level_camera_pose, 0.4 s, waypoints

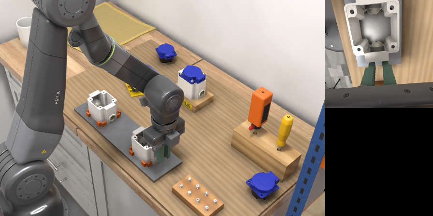R 12 923 826, 0 100 1, 75 0 66, 14. Base. Camera 991, 1 67 74, 100 -1 0
R503731456500600501575500566014 B500500500

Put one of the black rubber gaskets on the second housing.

R501718465500600501586499551027 B500500499
